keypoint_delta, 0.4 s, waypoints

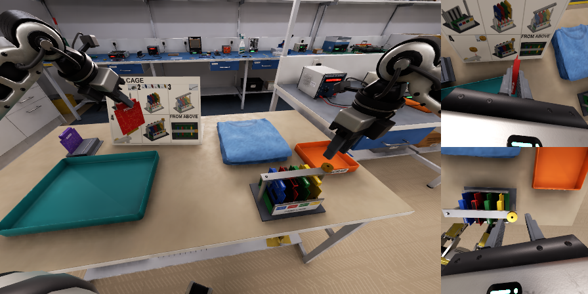R 301 254 285, -1 100 7, 92 -2 39, 44. L -290 188 435, 15 81 56, 96 1 -27, 11. Base. Head 16 40. Camera 443, 0 64 76, 100 0 0

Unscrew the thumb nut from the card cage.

R491502506500499483500502483 L500500500490499503511499497 B500500500 E500500
